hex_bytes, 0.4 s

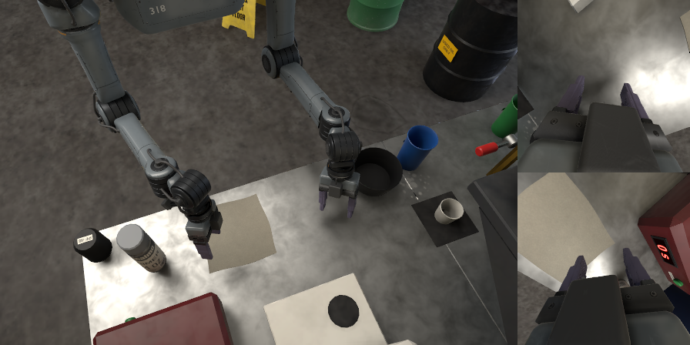R -153 909 303, 9 96 -27, -17 -25 -95, 68. L 191 938 408, 4 92 -39, -91 19 37, 68. Base. Camera 1016, -3 87 49, 100 3 0

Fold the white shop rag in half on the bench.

77E6E388588B7D85BF46D982B0B8317177EEB5746D800800800
